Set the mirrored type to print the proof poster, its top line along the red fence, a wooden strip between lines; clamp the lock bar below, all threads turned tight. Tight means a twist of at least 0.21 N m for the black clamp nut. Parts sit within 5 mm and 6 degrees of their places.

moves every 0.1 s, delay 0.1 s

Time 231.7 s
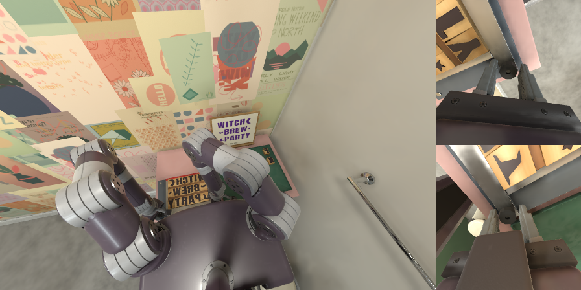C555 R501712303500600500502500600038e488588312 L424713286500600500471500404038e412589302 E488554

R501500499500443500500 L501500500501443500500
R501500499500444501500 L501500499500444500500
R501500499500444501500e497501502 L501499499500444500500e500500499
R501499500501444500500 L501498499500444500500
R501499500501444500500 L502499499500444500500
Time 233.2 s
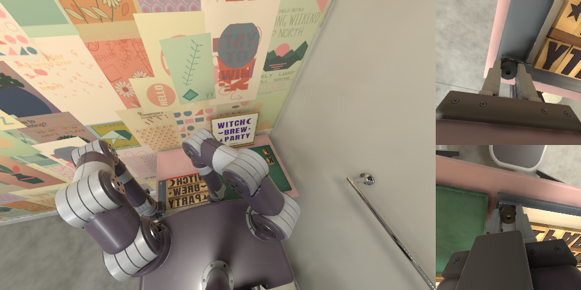C555 R501713302500600500417499444027e488589313 L424714286500600500595500531027e413589302 E488554

R503499500500552499500 L501499499500552501500
R503499500500558499500 L501499499500558501500
R502499499500559500500 L501499499500558500500
R502499499500559500500 L501499499500558500500
R502499500500559500500 L501499499500558500500
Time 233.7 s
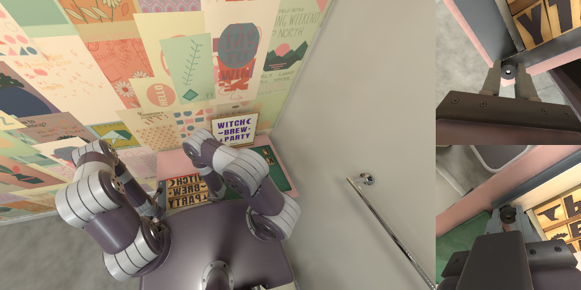C555 R501713302499600500403499526027e488589312 L424714286500600500586500448027e413590302 E488554

R502499500500559500500 L501499499500558500500
R502499500500559500500 L501499500500558500500
R502499500500559500500 L501499500500558500500
R501499500500559500500 L501499500501557500500
R501499500500559500500 L501499500501557500500
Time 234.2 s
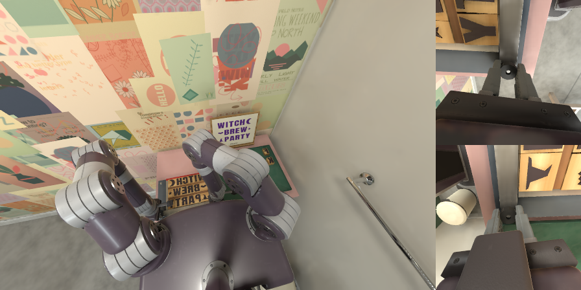C555 R501713302500600500486500599027e488589312 L424714286500600500486500401027e412590302 E488554

R501499500500559500500 L501499500500558500500
R501499501500559500500 L501499500500558500500
R501499501500558500500 L501499500501558500500
R502499501500558500500 L501499500500558500500
R502500501500559500500 L501499500500558500500
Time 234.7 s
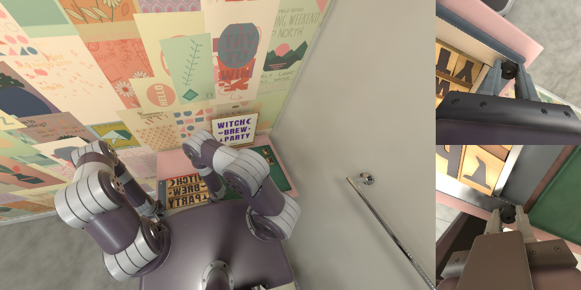C555 R501713302500600500579500561027e488589312 L424714286500600500407500463027e412590302 E488554

R502500501500559500500 L501499500500558500500
R502500501500559500500 L501499500500558500500
R502500502500559500500 L501499500500558500500
R502500502501559500500 L501499500500558500500
R503500502501559500500 L502499500500558500500
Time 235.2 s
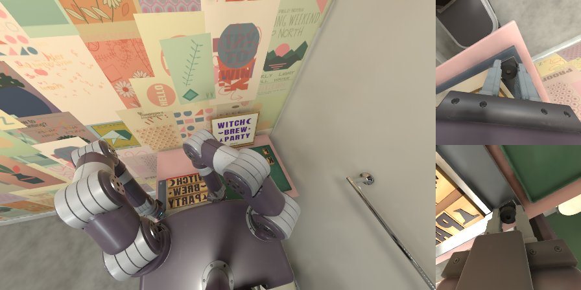C555 R501714302500600499592500461027e489589312 L424714286500600500423500564027e413589302 E488554

R503500501501559500500 L502499500500558500500
R503500501501559500500 L502499500500558500500
R503500501501559500500 L501499499500557500500
R503500501500559500500 L501499499500557500500
R503500501500546500500 L501499499500545500500
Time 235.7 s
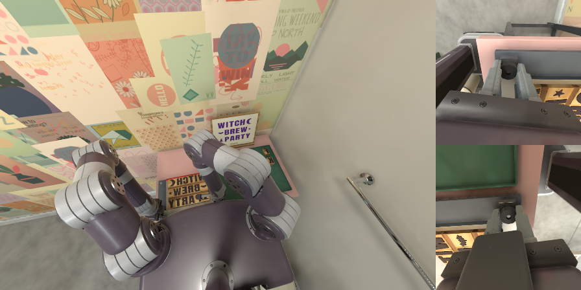C555 R501714302500600499521500402027e490589312 L424714286500600500507500600027e413589302 E488554

R503500501501524499500 L502499499500523500500
hold
hold
R503499500500501499511 L502499499500500500511
hold
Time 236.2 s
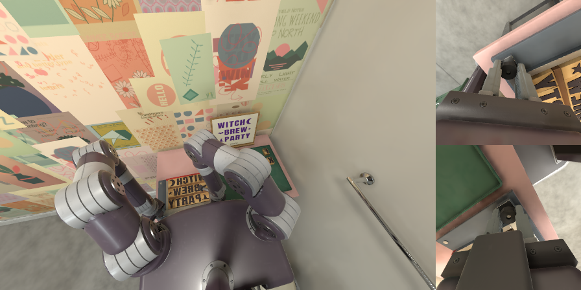C555 R501714302500600500480499402032e490589312 L424714286500600500547500589028e414589302 E488554

L501499500
R501500500501500500500
R500500499501496500500 L500499499500496500500
R501499499500477500500 L500499499500477500500
R501499499500457500500 L501499499500456500500
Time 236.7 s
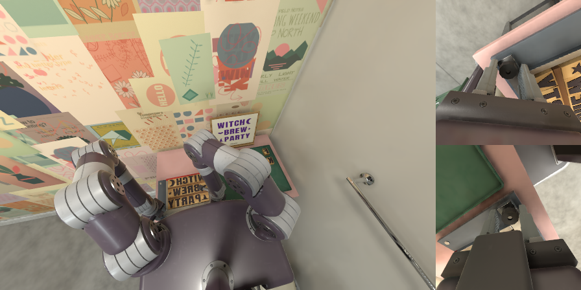C555 R501714302500600500485500401038e489589311 L424714286500600499541501591038e413589301 E488554

R501499499500446500500 L501499500500446500500
R501500499500444500500 L501499500500444500500
R501500499500443500500 L501499499500443500500
R501499499500443500500 L501499499500443500500
R501499500500444500500 L501499499500444500500
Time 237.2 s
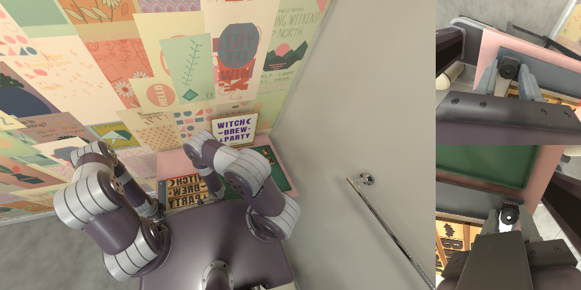C555 R501714302500600500567500426038e489589311 L424714286501600500455501590038e412589301 E488554

R501499499500444500500 L502499499500444500500
R501500499500444500500 L502500499500444500500
R501500499500443500500 L501499500500444500500
R502499499500443500500 L501499500500444500500
R501499499500444500500 L501499499500443500500
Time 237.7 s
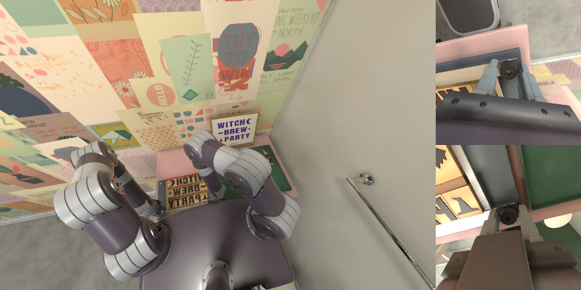C555 R501714302500600500595500530038e489589311 L424714286500600500400500498038e412589301 E488554

R501499500500444500500 L501499499500443500500
R501500500500444500500 L501499499500444500500
R501500499500444500500 L501499499500444500500
R501500499500444500500 L501499499500444500500
R501499499501444500500 L501499499500444500500
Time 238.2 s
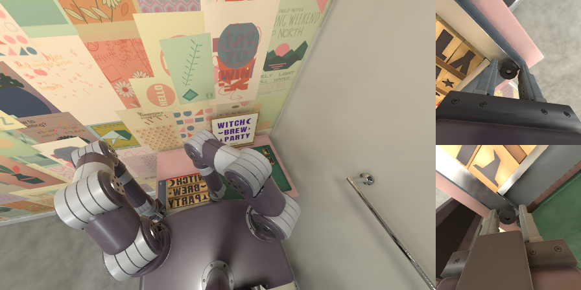C555 R501714302500600500533500594038e490589311 L424714286500600500442500418038e413590301 E488554

R501499499501443500500 L501499500501444500500
R501499499500443500500 L501499500501443500500
R501499500500444500500 L501499499500443500500
R501499500501444500500 L501499499500444500500
R501500499501444500500 L501500499500444500500
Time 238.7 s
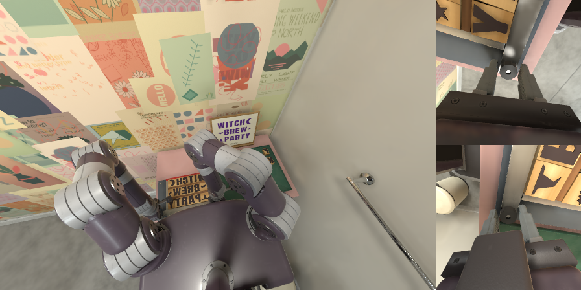C555 R501714303500600500428500570038e490588311 L424714286500600500550500414038e413589301 E488554

R501500499500444500500 L501500499500444500500
R501499499500444500500 L501499499500444500500
R501499499500443500500 L501499499500443500500
R501499499500446500500 L501499499500446500500
R501500499500460500500 L501499499500460501500
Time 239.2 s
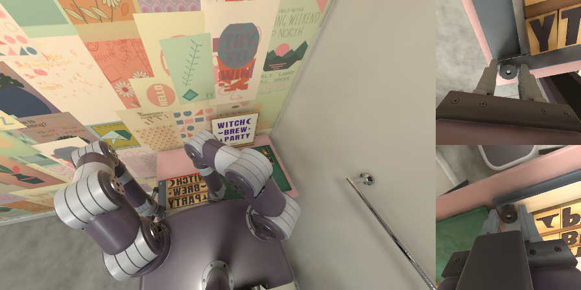C555 R501714302500600500401500484038e490588311 L424714286500600500599500489038e413589301 E488554

R501500499500476500483 L501499499500476501483
R502499499500489500500 L502499499500489500500
hold
L501499500
R503499500500505500500 L501499500500504500500
